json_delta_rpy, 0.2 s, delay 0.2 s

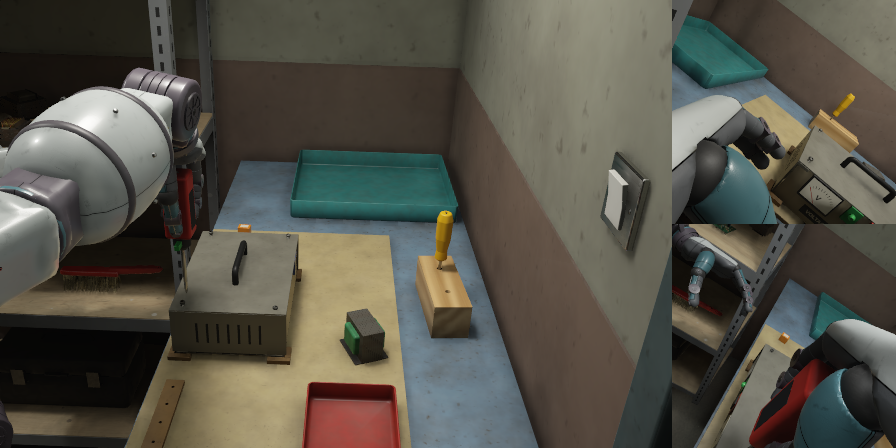R 398 -283 1076, 1 3 -100, 59 81 2, 36, tips 22 28 153, 34 84 154, 9 84 154. L 417 44 937, 7 -92 -39, -100 -7 0, 105, tips 21 5 153, 30 -121 155, 6 -121 154. Base. Camera 76 -1203 1549, 50 74 -45, 84 -54 3

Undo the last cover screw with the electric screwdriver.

{"right": {"position": {"x": 26.2, "y": -17.8, "z": -1.1}, "rotation": {"roll": 0.1, "pitch": -0.1, "yaw": -12.0}, "grip": 0.17}}
